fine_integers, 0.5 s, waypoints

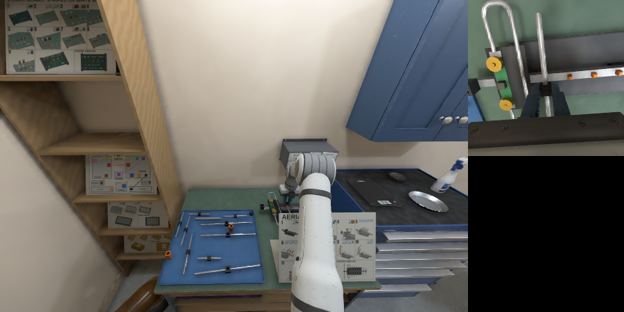R 675 -182 901, 0 0 -100, -1 -100 0, 17. Base. Camera 14 148 1619, 86 -2 -51, -2 -100 0
67483,-18209,90056,-31379,156,52,1721,0,0,0

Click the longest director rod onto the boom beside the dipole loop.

67654,-18138,88820,-31385,137,-73,20,13,0,0
